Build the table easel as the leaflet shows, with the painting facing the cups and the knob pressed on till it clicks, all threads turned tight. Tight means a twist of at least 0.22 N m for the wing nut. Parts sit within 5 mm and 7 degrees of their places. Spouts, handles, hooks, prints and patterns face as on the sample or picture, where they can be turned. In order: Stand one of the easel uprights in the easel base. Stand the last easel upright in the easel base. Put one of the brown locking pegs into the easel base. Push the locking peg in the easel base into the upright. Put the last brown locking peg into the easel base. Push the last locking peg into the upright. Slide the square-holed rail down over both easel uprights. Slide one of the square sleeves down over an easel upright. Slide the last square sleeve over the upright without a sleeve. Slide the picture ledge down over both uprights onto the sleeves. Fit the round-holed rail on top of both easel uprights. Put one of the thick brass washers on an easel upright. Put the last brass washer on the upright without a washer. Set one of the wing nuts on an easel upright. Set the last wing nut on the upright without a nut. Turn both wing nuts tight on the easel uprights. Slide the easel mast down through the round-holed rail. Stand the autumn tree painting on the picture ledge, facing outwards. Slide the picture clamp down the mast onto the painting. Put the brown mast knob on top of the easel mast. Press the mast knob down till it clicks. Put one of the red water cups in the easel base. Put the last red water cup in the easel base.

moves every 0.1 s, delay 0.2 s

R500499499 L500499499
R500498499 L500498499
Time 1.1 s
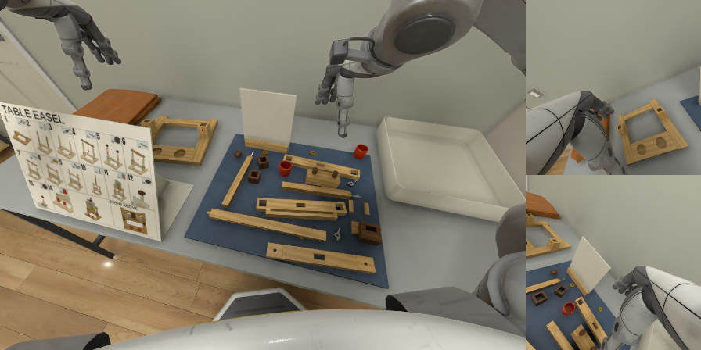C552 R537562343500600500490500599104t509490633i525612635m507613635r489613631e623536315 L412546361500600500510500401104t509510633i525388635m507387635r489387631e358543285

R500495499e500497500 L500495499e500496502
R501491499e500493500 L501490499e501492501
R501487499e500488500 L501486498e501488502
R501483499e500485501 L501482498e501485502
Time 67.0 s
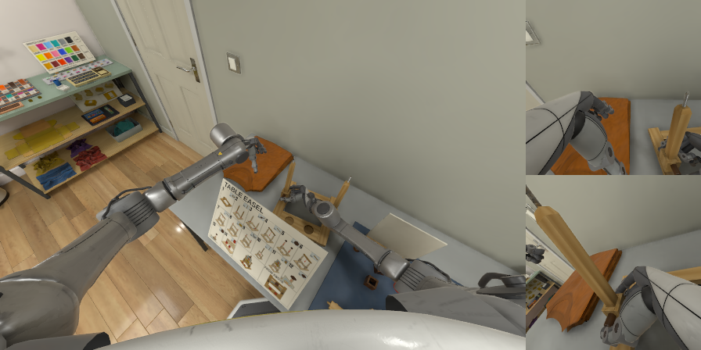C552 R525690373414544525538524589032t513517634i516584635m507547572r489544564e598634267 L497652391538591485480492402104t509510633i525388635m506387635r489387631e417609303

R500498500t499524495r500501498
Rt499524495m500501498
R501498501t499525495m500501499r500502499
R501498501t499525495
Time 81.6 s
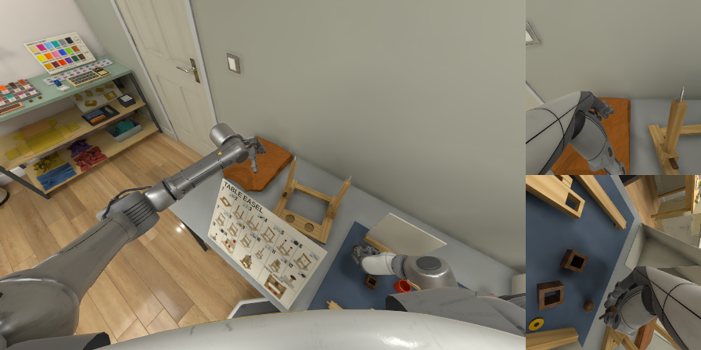C552 R590681308519562576412545485006t517539634i526560636m506562635r489546560e649579233 L496652391538591485480492402104t509510633i525388635m506387635r489387631e416609304

R456513540524514496500t500515495
R466511533520512496500t500515495
R479508523514509497500t500515495
R489505514507505498500t500515495
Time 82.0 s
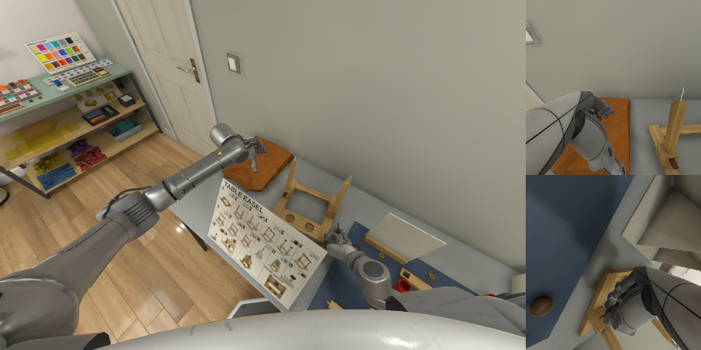C552 R571686328540527588416550523006t517539634i526559635m506562635r489546560e620621223 L496652391538591485480492402104t509510633i525388635m506387635r489387631e416609304

Rt500515495
R499501501501500500500t500515495
Rt500515495
Rt500515495
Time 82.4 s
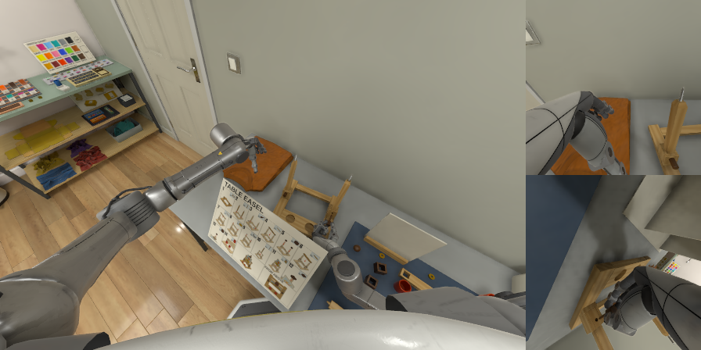C552 R567687333547517587420549533006t517539634i526559635m506562635r489546560e613627224 L497652391538591485480492402104t509510633i525388635m506387635r489387631e417609304

Rt500515495
R499499499t500515495
Rt499515495
R501500501t499515495
R503500504500500499500t499515495
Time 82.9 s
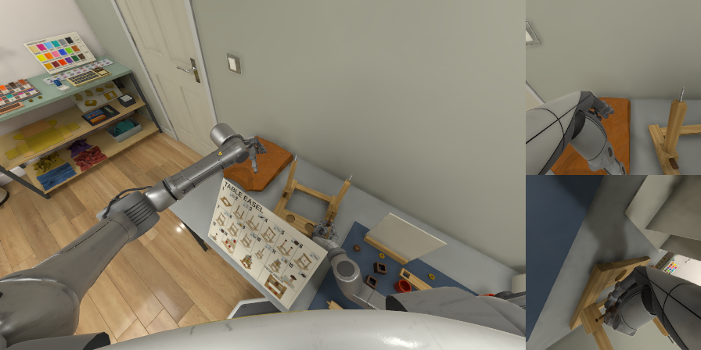C552 R567688333546517587420549533006t517539634i526559635m506562635r489546560e613627224 L497652391538591485480492402104t509510633i525388635m506387635r489387631e417609304

R503500507t499515495
R503500507t499515495
R503501507t499515495
R504501506t499515495
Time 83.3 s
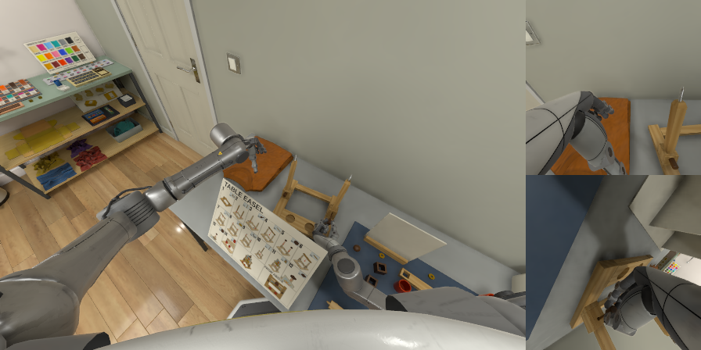C552 R568688336546517587420550533006t517539634i526559635m506562635r489546560e614627226 L497652391538591485480492402104t509510633i525388635m506387635r489387631e417609304

R504501506t499515495
R503500506t499515495m501493497
R502500505t499515495
Rt499515495
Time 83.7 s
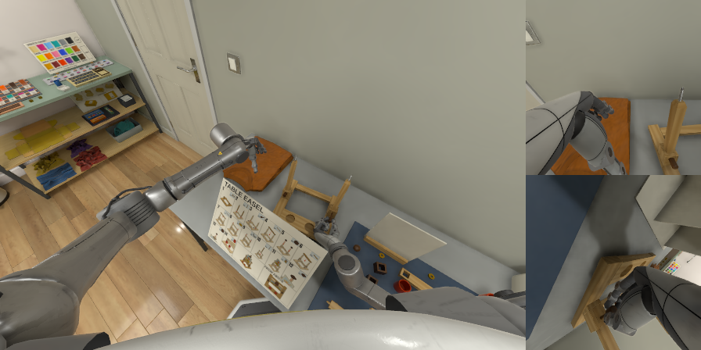C552 R570689338546517587420550533006t517538634i526559635m506562635r489546560e614627228 L497652392538591485480492402104t509510633i525388635m506387635r489387631e417609304

Rt499515495
Rt499515495
Rt499511496i498494498m499494498
Rt500504499i499498499m500498499
R500499500t500499500i500501500m500501500
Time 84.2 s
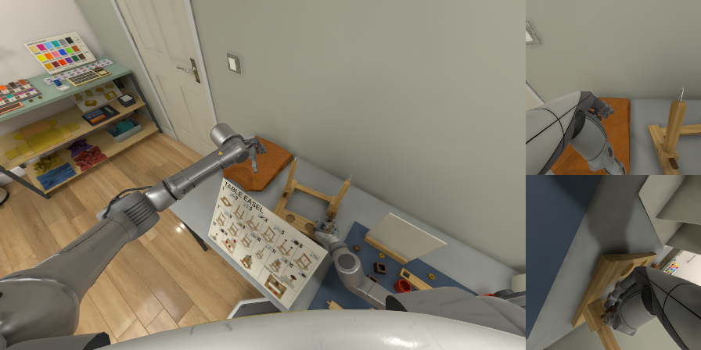C552 R570689339546517587420550533006t517538634i526559635m507562635r489546560e614627228 L497652392538591485480492402104t509510633i525388635m506387635r489387631e417609304

R498497496
R495495491i500501500m500501500
R493495487t500499500m500501500
R493495487t500498500i500503500m500503500
